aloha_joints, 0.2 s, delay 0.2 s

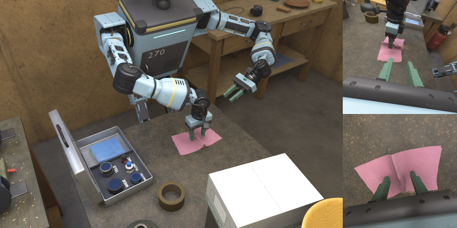R joints 112 16 -111 84 90 -69 71, 516 -65 34, 0 -1 -100, -5 -100 1, 50. L joints 90 58 -82 104 -46 46 -73, 470 139 147, 0 -88 -47, -100 0 0, 34. Torso joints 437. Base. Camera 1237 -621 930, -66 38 -65, 50 86 0
[1.573, 1.020, -1.431, 1.818, -0.800, 0.806, -1.280, 0.31, 1.950, 0.285, -1.934, 1.473, 1.578, -1.206, 1.237, 0.46, 0.437, 0.000, 0.000, 0.000]

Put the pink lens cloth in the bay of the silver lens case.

[1.574, 1.021, -1.431, 1.818, -0.800, 0.806, -1.279, 0.31, 1.940, 0.278, -1.946, 1.462, 1.573, -1.190, 1.237, 0.46, 0.437, 0.000, 0.000, 0.000]
